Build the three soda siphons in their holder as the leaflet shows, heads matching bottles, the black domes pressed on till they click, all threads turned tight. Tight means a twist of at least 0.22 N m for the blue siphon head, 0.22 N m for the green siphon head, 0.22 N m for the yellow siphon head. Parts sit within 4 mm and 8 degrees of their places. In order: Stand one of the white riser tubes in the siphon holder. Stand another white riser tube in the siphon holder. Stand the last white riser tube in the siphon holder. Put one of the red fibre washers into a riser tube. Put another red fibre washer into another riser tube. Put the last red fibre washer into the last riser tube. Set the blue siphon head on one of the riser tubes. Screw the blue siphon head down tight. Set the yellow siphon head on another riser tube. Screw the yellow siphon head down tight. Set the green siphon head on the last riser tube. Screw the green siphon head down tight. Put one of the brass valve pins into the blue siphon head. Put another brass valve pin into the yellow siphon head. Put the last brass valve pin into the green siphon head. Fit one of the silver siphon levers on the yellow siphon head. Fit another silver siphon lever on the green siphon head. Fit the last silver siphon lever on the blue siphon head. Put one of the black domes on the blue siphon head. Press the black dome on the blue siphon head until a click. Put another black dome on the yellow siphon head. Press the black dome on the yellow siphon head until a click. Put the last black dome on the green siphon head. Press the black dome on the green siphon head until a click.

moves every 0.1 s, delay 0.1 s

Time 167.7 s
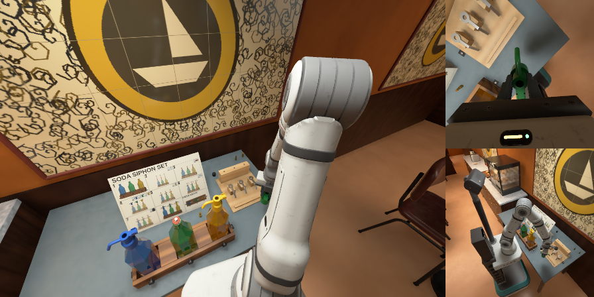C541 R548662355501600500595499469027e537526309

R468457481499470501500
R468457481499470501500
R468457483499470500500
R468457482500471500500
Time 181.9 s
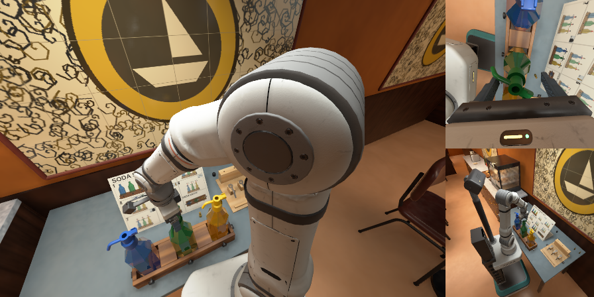C541 R456641317500600500439500580085e515520280

R499499500
R512500501
R519500502
R517500502500500500460
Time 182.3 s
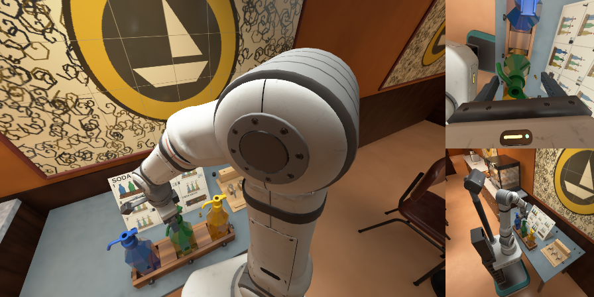C541 R457641317500600500439500580085e514520280

R510500501500500500460
R504500500500500500460
hold
R500499500500500500460
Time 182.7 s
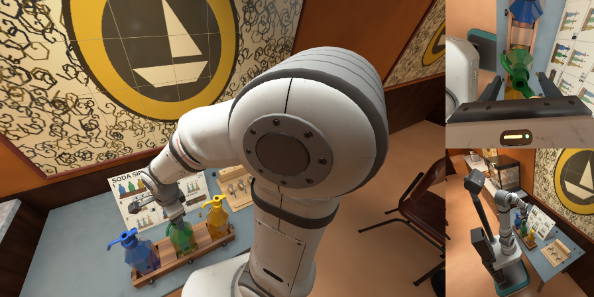C541 R461641317500600500440500580071e517519279

R500499500500500500460
R500500500500500500460
R500500500500500500466
hold
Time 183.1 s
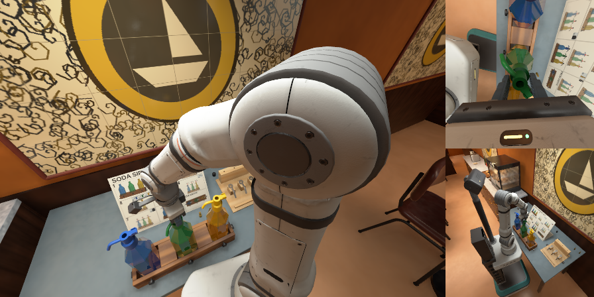C541 R460641317500600500440500580035e517519278

hold
hold
hold
R501500501500512500500
R501500501500524500500
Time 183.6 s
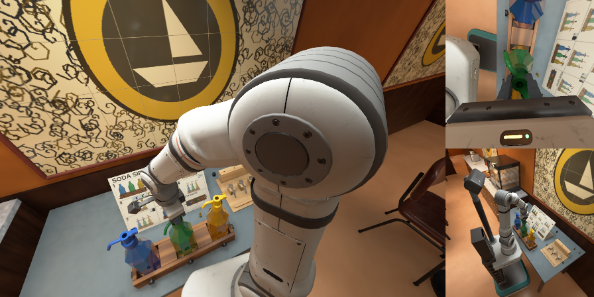C541 R460641317500600500439500580027e517519279

R501500501500529500500
R501500500500528500500
R501500500500522500500
R501500500500515500500
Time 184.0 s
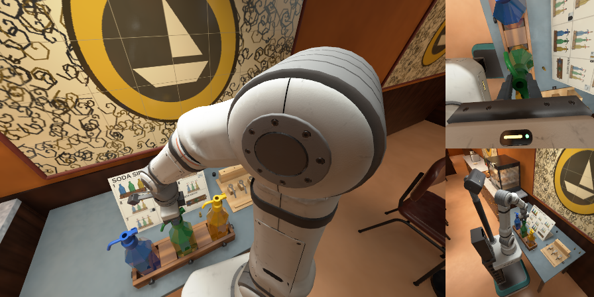C541 R460641317500600500472500596027e517519279

R501500500500510500500
R501500500500507500500
R501500500500504500500
hold
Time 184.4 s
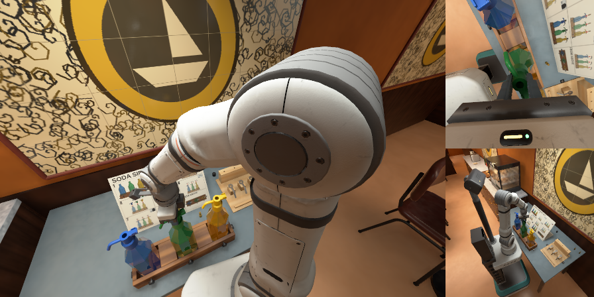C541 R460641317500600500487500599027e517519279

hold
R501500500500503500500
R501500500500505500500
R501500500500506500500
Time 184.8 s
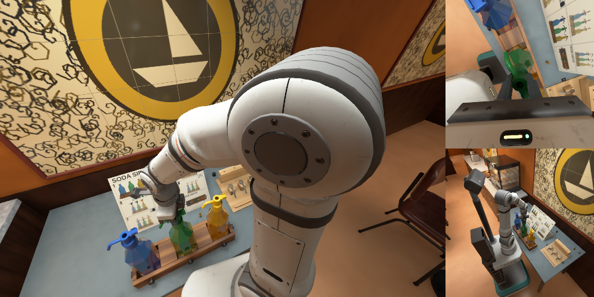C541 R460641317500600500492500600027e517519279

R501500500500505500500
hold
hold
R501500500500504500500
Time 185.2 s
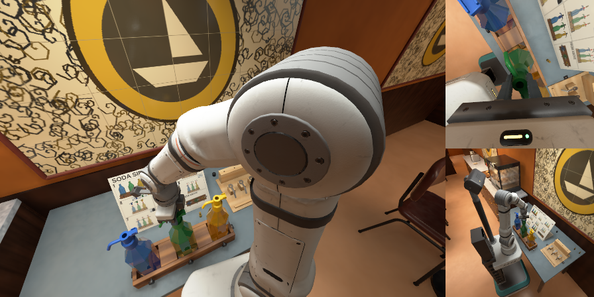C541 R460641317500600500497500600027e517519279

R501500500500507500500
hold
hold
hold
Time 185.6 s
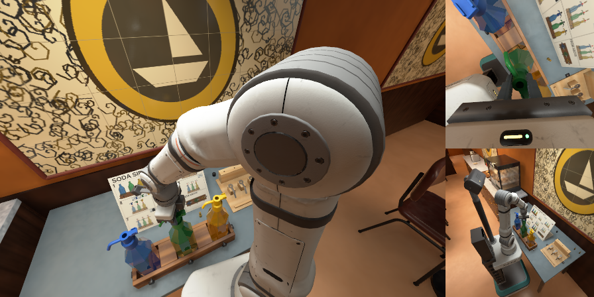C541 R460641317500600500502500600027e517519279

R501500500500503500500
hold
R501500500500503500500
hold
hold
